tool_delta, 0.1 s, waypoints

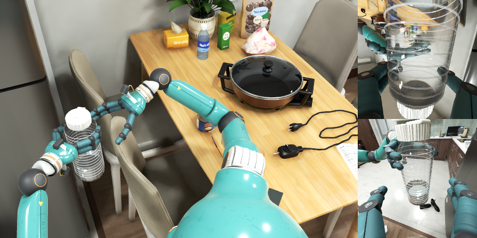R -228 873 895, -71 34 -62, -65 0 76, 126, tips 0 -73 146, 12 72 147, -12 72 147. L -286 832 848, 37 9 93, -93 0 37, 80, tips 0 50 145, 12 -47 146, -12 -47 146. Camera 1955, 0 68 73, 100 0 0

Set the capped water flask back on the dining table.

R498499547500500502490t500506500i500492500m500493500 L499500500499500501485t500474498i500524498m500523498
